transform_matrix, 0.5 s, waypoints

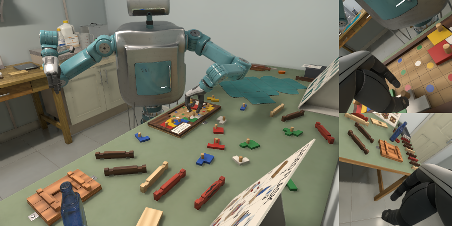R 381 -441 975, 0 0 -100, 100 0 0, 12, tips 15 28 125, 15 65 126, 7 43 74. L 426 150 830, -1 1 -100, 61 79 0, 11, tips 15 -28 124, 15 -66 126, 6 -43 74. Base. Camera 1410 -153 1310, -89 17 -43, 20 98 -3
right matrix: 0.000 1.000 0.003 0.381 1.000 0.000 0.001 -0.441 0.001 0.003 -1.000 0.975; gripper: 0.012; thumb: 0.015 0.028 0.125; index: 0.015 0.065 0.126; middle: 0.007 0.043 0.074
left matrix: -0.791 0.611 -0.011 0.426 0.611 0.791 0.008 0.150 0.014 0.000 -1.000 0.830; gripper: 0.011; thumb: 0.015 -0.028 0.124; index: 0.015 -0.066 0.126; middle: 0.006 -0.043 0.074
base: 0.000 0.000 0.000

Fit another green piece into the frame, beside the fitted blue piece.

right matrix: 0.000 1.000 0.003 0.380 1.000 0.000 0.001 -0.441 0.001 0.003 -1.000 0.975; thumb: 0.015 0.028 0.124; index: 0.015 0.066 0.126; middle: 0.006 0.043 0.074
left matrix: -0.989 0.149 -0.006 0.475 0.149 0.989 0.007 0.228 0.007 0.006 -1.000 0.850; gripper: 0.012; middle: 0.006 -0.044 0.074
